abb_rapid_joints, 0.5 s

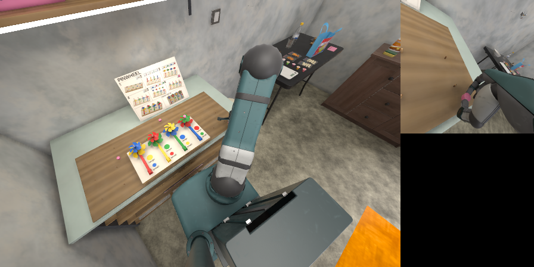R joints 46 32 132 -21 0, 391 -316 24, 0 0 -100, 70 -71 0, 5, tips 18 32 106, 18 61 108, 6 44 69. Torso joints 613. Base. Camera 1 138 752, 48 -27 -84, -49 -87 0
MoveAbsJ [45.6,32.2,132.0,-21.1,0.0], vmax, fine, tool0;
g_MoveTo 5.5;
Set_thumb [18.2,31.6,106.3];
Set_index [18.0,60.6,107.7];
Set_middle [6.5,43.6,68.6];
Set_torso [612.7];
Set_base [0.0,0.0,0.0];

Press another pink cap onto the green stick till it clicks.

MoveAbsJ [44.7,30.5,132.8,-20.2,-0.2], vmax, fine, tool0;
g_MoveTo 1.6;
Set_thumb [18.2,33.6,105.4];
Set_index [18.1,57.9,106.5];
Set_middle [6.4,43.6,66.6];
